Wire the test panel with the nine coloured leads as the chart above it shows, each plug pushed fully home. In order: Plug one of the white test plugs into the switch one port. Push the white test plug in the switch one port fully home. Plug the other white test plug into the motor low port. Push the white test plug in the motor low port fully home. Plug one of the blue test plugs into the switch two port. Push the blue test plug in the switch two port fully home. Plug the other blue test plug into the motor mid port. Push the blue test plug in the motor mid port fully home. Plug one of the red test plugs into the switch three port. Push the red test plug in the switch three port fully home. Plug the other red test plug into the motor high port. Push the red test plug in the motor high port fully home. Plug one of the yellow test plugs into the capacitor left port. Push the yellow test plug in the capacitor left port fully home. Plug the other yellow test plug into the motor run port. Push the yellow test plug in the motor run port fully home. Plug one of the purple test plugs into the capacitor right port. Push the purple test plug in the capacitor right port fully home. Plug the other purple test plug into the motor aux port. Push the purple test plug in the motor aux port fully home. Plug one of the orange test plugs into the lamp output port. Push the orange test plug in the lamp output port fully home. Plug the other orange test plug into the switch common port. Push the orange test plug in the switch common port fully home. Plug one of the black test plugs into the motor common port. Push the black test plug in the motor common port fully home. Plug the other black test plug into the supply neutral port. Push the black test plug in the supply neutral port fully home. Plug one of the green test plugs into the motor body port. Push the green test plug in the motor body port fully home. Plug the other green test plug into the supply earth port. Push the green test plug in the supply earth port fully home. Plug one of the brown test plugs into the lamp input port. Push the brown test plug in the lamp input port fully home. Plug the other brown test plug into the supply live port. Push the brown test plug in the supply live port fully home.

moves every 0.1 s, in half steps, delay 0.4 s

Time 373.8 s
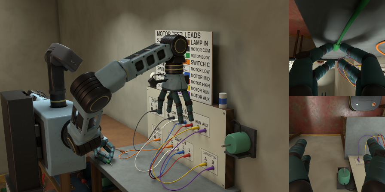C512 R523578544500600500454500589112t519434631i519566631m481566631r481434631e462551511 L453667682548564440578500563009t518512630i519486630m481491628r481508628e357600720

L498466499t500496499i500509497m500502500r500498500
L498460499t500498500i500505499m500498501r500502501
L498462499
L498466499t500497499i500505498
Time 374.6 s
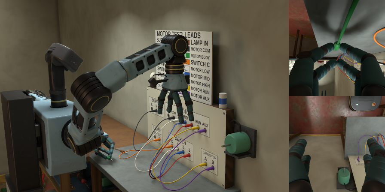C512 R523578545500600500454500589112t519434631i519566631m481566631r481434631e462551511 L453661682548565441578500563009t518512631i519488631m481492629r481507629e355599719

hold
L505486504
L513472510500498500500
L527448518502496501500
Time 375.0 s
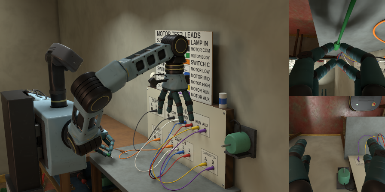C512 R524578545500600500454500589112t519434631i519566631m481566631r481434631e462551511 L453658682548564441578500563008t518512631i519488631m481492629r481507629e354598718

L539428525502492501500
L552408527502486501500
L561396529502478501500
L572390524502468501500t500495498i500508497m500502499r500498499
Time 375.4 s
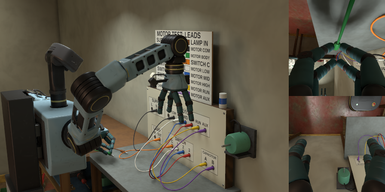C512 R523578545500600500454500589112t519434631i519566631m481566631r481434631e462551511 L455655683548564441577500563008t518512631i519488631m481492629r481507629e354598718

L577388521500458500500t500494498i500510496m500504499r500496499
L582392514498450499500t500493497i500511495m500505498r500495498
L580400510500444497500t500492497i500513494m500506497r500494497
L578414504500436497500i500514494m500507497r500493497
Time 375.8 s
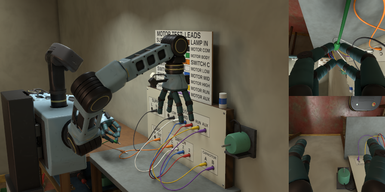C512 R524578545500600500454500589112t519434631i519566631m481566631r481434631e462551511 L464640688552566446572500570008t518512631i519488631m481492629r481507629e358599721

L572430497500430497500t500491496m500508496r500493496
L570442490500424497500i500515493r500492496e593490523
L567450488500422497500e613482520
L565458487501420496500e630476513
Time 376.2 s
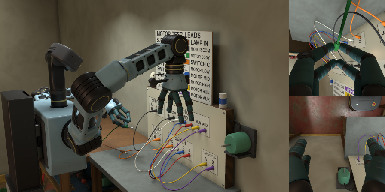C512 R524578545500600500454500589112t519434631i519566631m481566631r481434631e462551511 L477623692565567463550500587007t518511631i519488631m481493629r481506629e366599725

L564468486501422496500e644472502
L559482485501424496500
L556496482501430498500
L552504484501436498500
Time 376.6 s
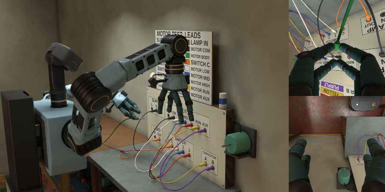C512 R523578545500600500454500589112t519434631i519566631m481566631r481434631e461551511 L489614691574567492510500600006t518511630i519489631m481494628r481506628e381598729

L551510486501442498500
L549514495501454498500
L549514505503468500500
L546514515503482500500
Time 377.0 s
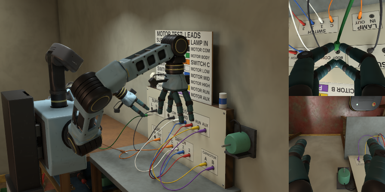C512 R524578545500600500454500589112t519434631i519566631m481566631r481434631e461551511 L500611690571566523468501595006t518511630i519489631m481494628r481506628e404594729

L543512520
L533512520
L522508514
L511506508
